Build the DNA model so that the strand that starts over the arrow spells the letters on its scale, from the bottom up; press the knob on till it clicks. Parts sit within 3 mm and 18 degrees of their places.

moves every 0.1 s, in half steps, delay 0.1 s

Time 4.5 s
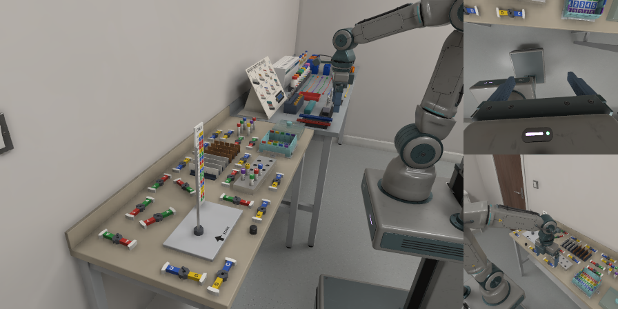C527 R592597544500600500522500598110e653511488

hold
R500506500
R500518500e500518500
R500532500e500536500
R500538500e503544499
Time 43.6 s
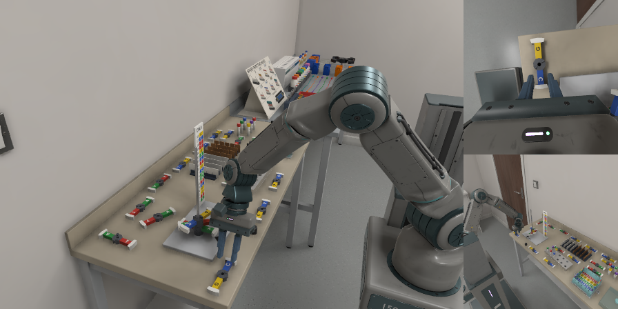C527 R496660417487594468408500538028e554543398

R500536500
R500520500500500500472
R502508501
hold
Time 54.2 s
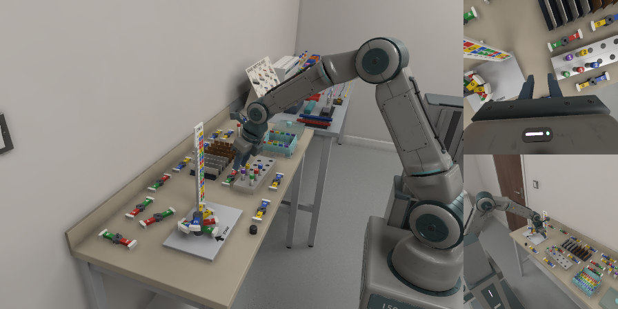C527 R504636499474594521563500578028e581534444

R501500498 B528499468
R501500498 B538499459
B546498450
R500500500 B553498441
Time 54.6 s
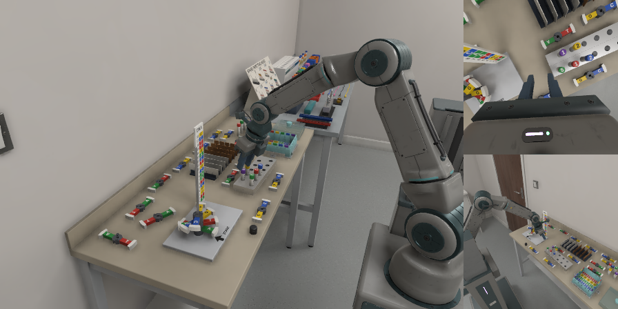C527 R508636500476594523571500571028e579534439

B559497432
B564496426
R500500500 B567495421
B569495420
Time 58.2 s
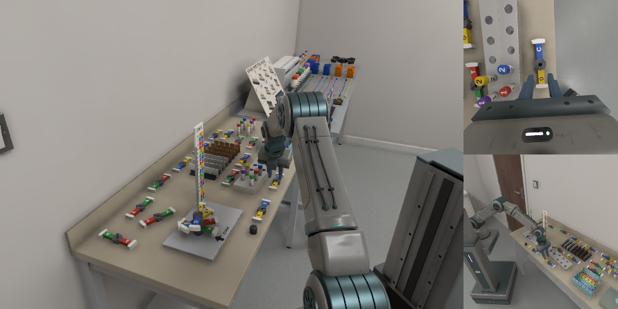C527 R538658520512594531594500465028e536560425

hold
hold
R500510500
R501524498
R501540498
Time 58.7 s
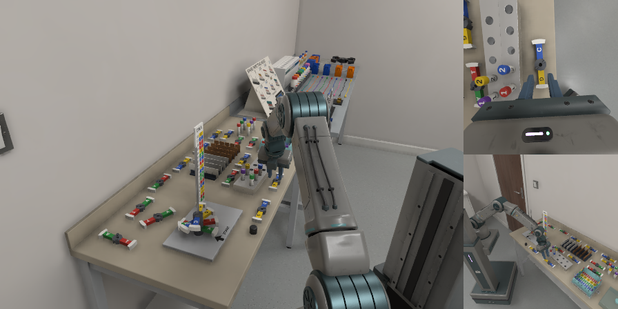C527 R539658520512594531594500465028e536560425

R500546500
R500536500
R500520500500500500472
hold
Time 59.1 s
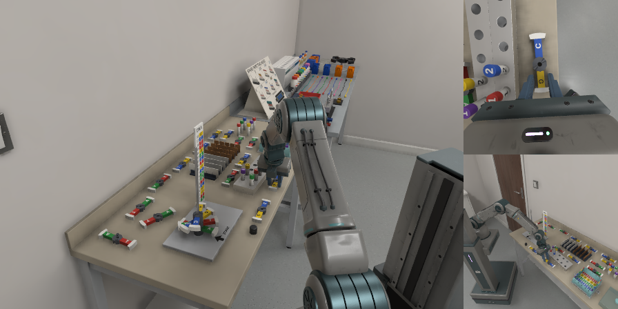C527 R539667520512594531594500465028e536564428

R500502500
hold
R500498500
R500486500
R500466500
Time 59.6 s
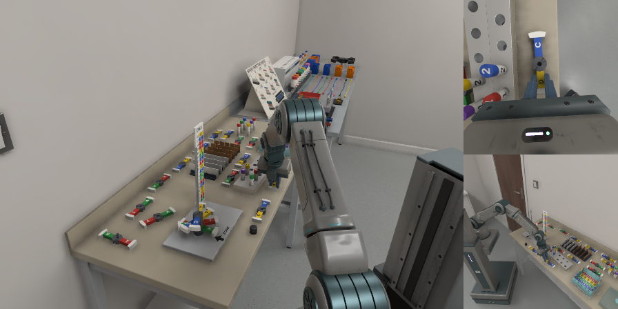C527 R539667520512594531594500465014e535564428

R494438492
R487416483e503448465
R475406468e497438453
R469410455e489436446
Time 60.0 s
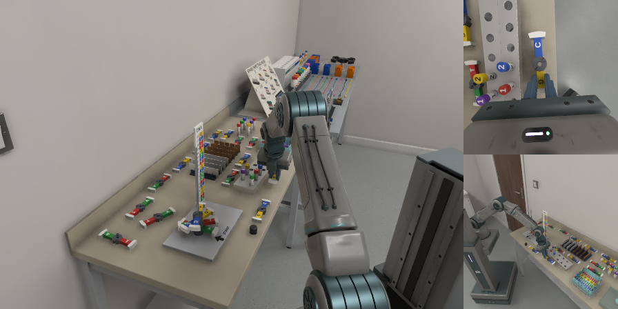C527 R537656518512594531594500465014e536558423

R459416448e484436442
R456420443e483438439
R454426438e484444435
R451430434e487448434
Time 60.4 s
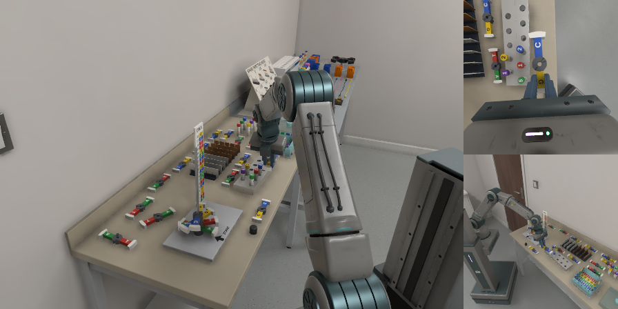C527 R529638508512594531594500465014e533544411

R449434434
R449436434
R448438431
R448438429500498500500
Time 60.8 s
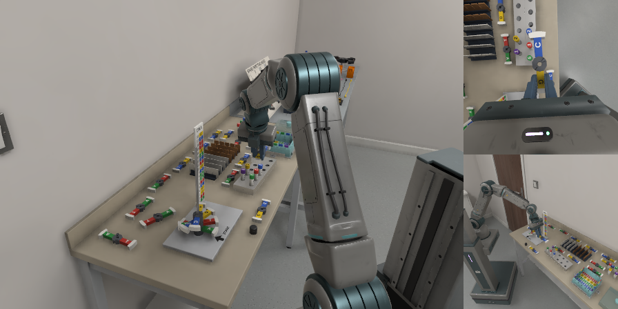C527 R519623494512594531594500465014e530533397

R446442429500486500500
R444442430500472500500
R442444429498458499500
R440444429498450499500
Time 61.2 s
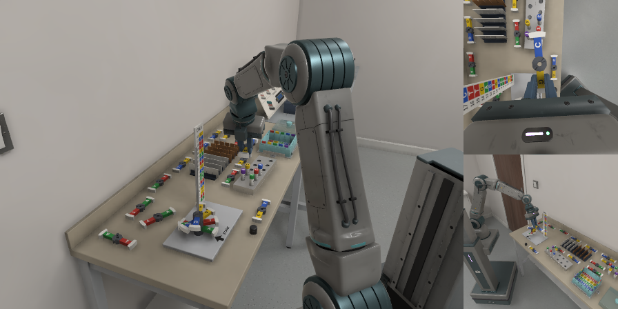C527 R507611479509594533597500475014e530526382

R440448429500446500500
R439448426499446502500
R439450424499446502500
R439452424498446499500
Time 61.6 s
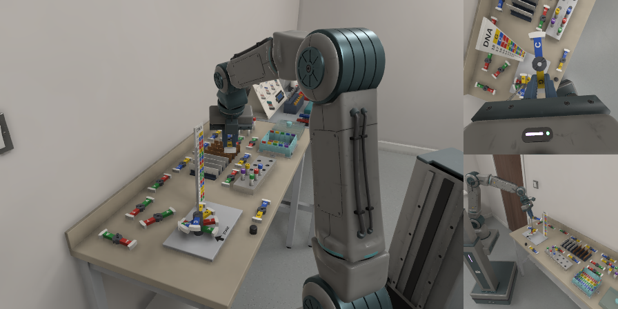C527 R494599464496594533599500513014e534521369

R439456426500448500500
R442464429500456500500
R457480445500470500500
R472494465498484499500
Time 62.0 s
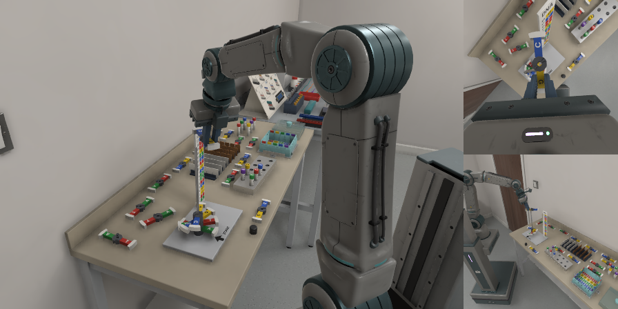C527 R481590449484594530588500548014e538518359

R486502485
R496502494499498502500
hold
hold
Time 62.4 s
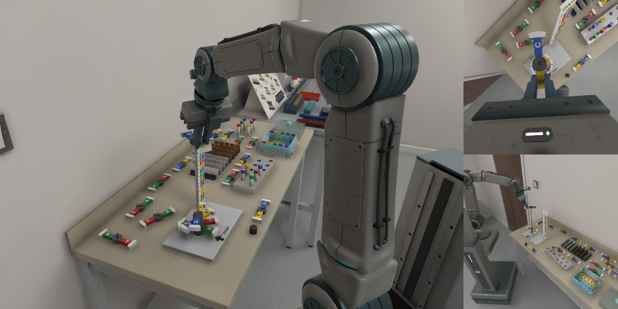C527 R478590444482594528584500554014e538518357

R502508501
R500518500499500497500
R500522500
R500526500
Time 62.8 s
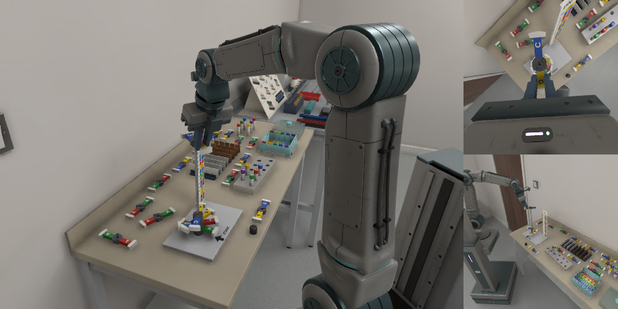C527 R478592444482594528584500554014e538518357

R500546500
R501568498
R502588501
R502598501
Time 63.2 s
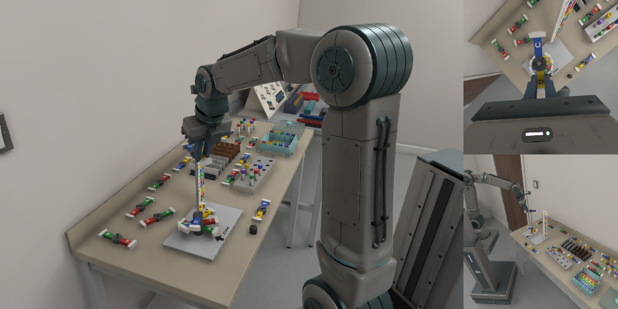C527 R478601444482595527584500554014e537519359

R502606501
R501606498e482512547
R501604498
R503602499
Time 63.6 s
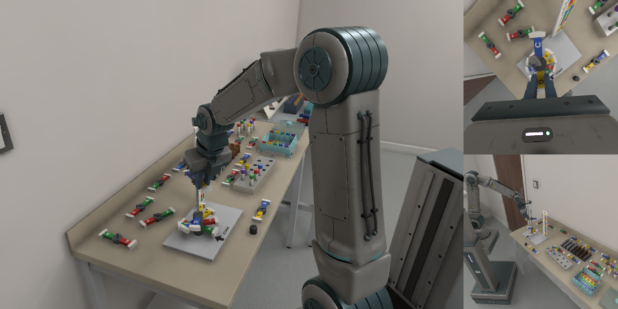C527 R478623444482595527584500555014e533521368

R503594499
R503582499
R503556499
R503532499
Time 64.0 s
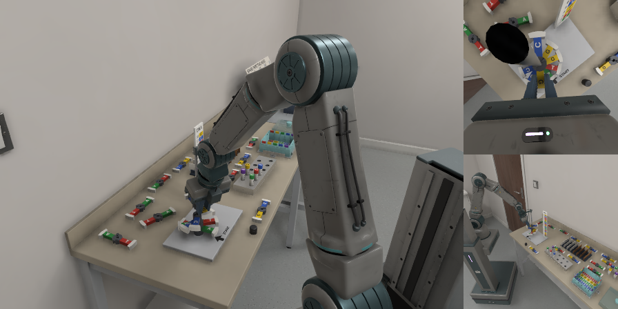C527 R478642443482594528584500555014e527525378

R503512499
hold
hold
hold
R503500499500500500514
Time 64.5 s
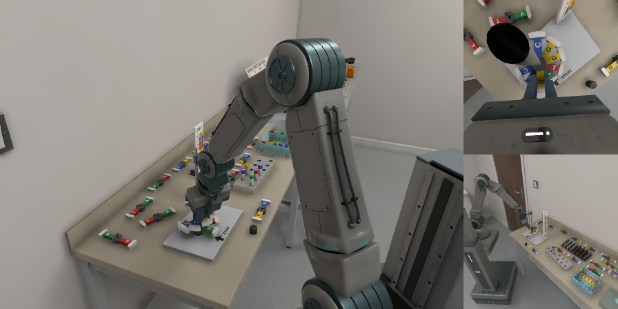C527 R478647443482594528584500554014e525526381

hold
hold
hold
R501490498
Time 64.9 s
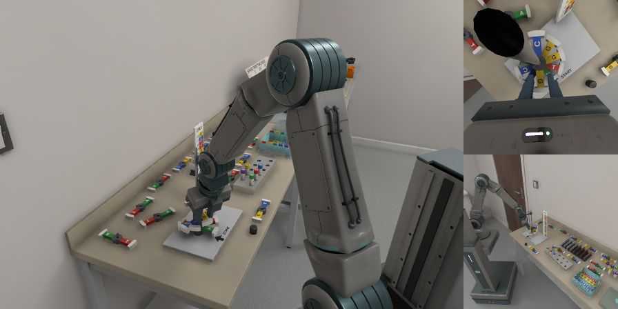C527 R478647443482594528584500554028e525526381

R502476494
R503456486500504500500
R501434479500512500500
R485430476500522500500
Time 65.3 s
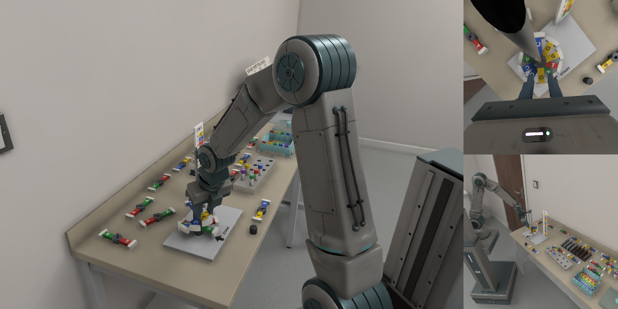C527 R479640441483594528585500553028e527524377

R461444478500532500500
R441466488501540498500
R429484499501544498500
R422498511500548500500
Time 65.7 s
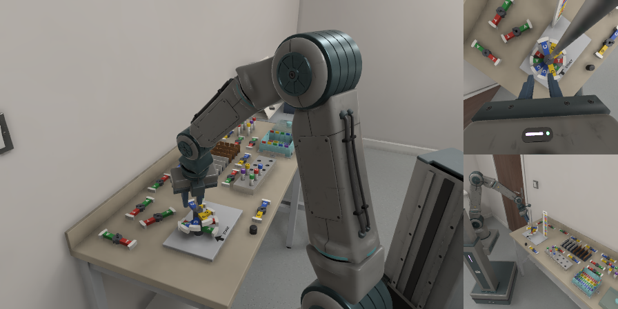C527 R470630438491594532595499531028e526522368

R418510523500552500500e424534535
R419518532500556500500
R428526539500556500500
R432532544502556501500
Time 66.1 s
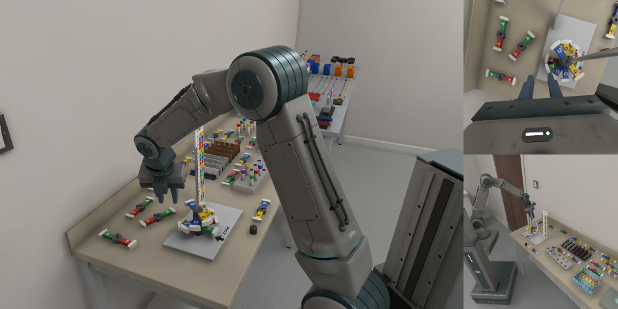C527 R453632443504595532600499492028e510529375

R438536551502556501500
R443544555502556501500
R449552556502556501500
R458562555502554501500
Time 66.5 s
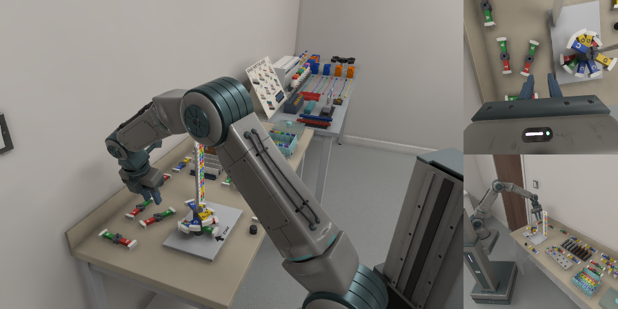C527 R441641454517594529588498453028e491544383

R467574552502550501500
R478570539502538501500
R489554520499520502500
R496530505499508502500
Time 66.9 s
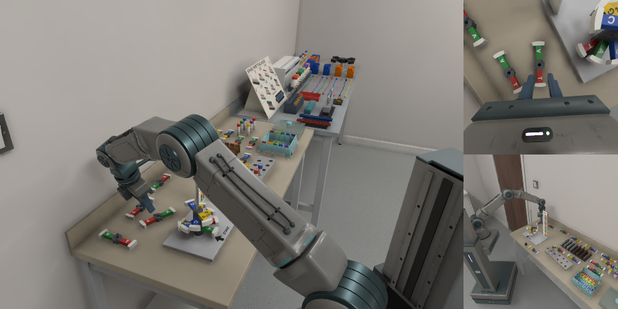C527 R434655464526594522568498427028e478564393

hold
hold
R500500500
hold
R500506500
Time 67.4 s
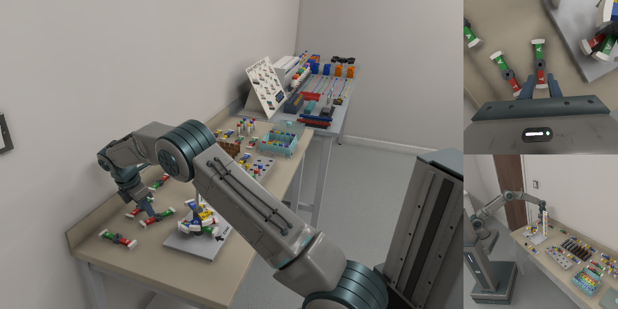C527 R434658464526594521567498426028e476568395

R501516498
R501530498
R500544500e495518509
R500542500e495518509
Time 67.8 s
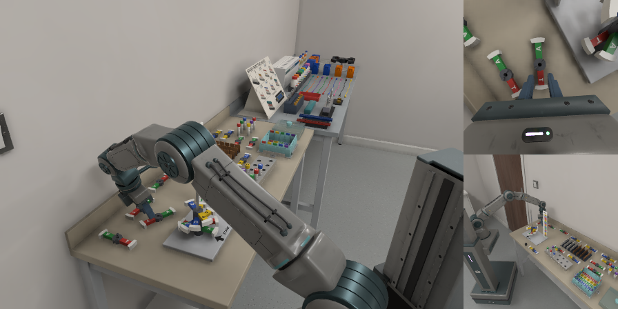C527 R434661464526594521567498426028e476569395

R500528500e496512505
R501514498e498506499
Re500502500
hold
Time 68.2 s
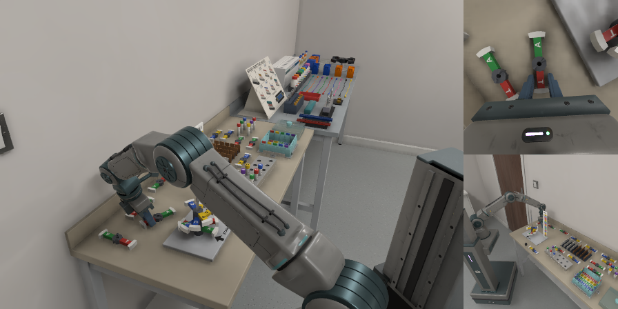C527 R434668464526594521567498426028e475572396

hold
R501500503502500501472
hold
R500500500500500500500
